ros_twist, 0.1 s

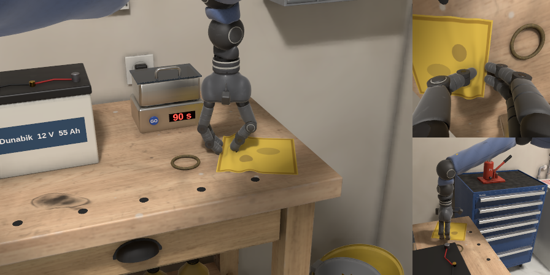R 892 -78 22, 0 0 -100, -36 93 1, 16, tips 0 -21 176, 15 17 178, -15 18 178. Camera -76 -536 546, 80 42 -43, 46 -89 -2

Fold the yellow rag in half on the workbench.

twist: {linear: {x: 0.000, y: 0.000, z: 0.000}, angular: {x: 0.00, y: 0.00, z: 0.00}}
gripper: {position: 0.009}
thumb: {thumb_x: 0.000, thumb_y: 0.012, thumb_z: -0.009}
index: {index_x: 0.000, index_y: -0.026, index_z: 0.000}
middle: {middle_x: 0.000, middle_y: -0.011, middle_z: 0.000}
